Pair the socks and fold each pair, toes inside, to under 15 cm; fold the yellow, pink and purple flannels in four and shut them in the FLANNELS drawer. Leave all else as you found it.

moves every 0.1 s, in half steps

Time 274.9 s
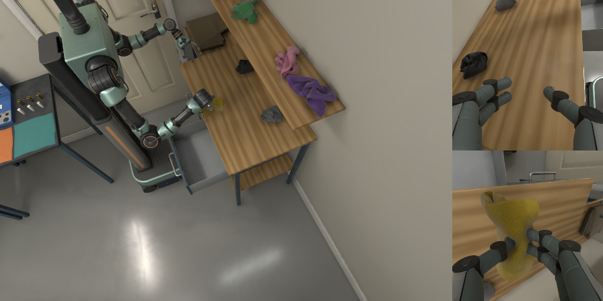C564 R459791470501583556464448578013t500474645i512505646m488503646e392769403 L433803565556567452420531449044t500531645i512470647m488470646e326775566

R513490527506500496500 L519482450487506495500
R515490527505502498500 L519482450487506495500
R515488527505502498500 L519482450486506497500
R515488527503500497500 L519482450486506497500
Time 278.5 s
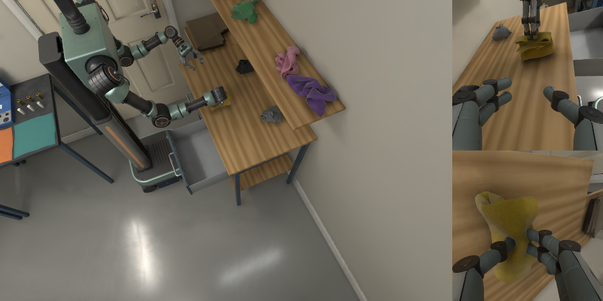C564 R469812495490579561474439575012t500475645i512505646m488503646e399770434 L437798543559557443420534451044t500531645i512470647m488470646e329778549

hold
hold
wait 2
R501506492501500503500
R506514485503500503500
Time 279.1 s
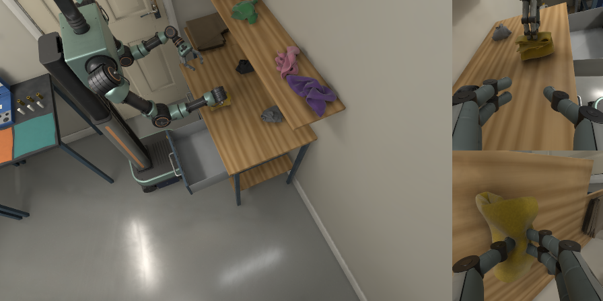C564 R469813495490579561474439575012t500475645i512505646m488503646e400770433 L437797543559557443420534451044t500531645i512470647m488470646e329778549

R507518481505500504500
R505516482505500504500
R505514482505500504500
R505512482
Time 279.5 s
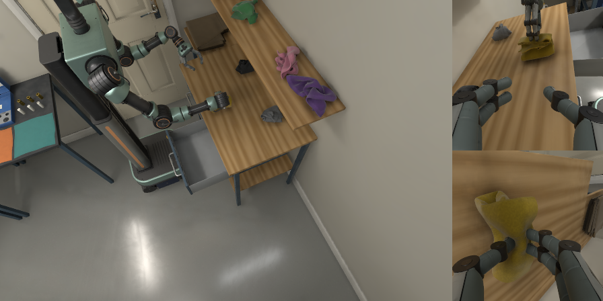C564 R471817491487576563476436573012t500475645i512505646m488503646e402769430 L437797543559557443420534451044t500531645i512470647m488470646e329778549

R505510482504500501500
R505510482
R505510482504500501500
R505510482503498503500
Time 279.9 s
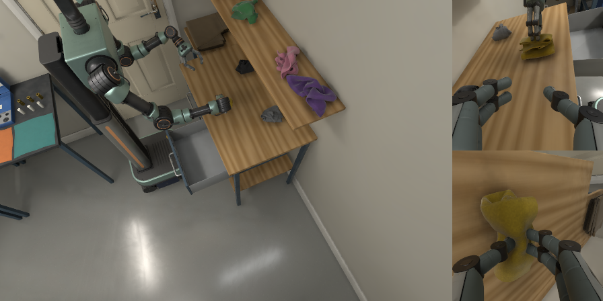C564 R472819488486575565476434571012t500475645i512505646m488503646e404768428 L437797543559557443420534451044t500531645i512470647m488470646e329778549

R505510482503498503500
R505508482504500501500
R505510482504500501500
R505512482503500503500
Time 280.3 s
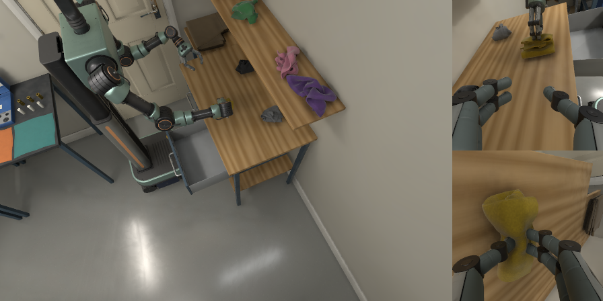C564 R474822484484573567477432569012t500475645i512505646m488503646e406766426 L437797543559557443420534451044t500531645i512470647m488470646e329778549

R505512482
R505512481501500503500
R505512481503498503500
R505510482
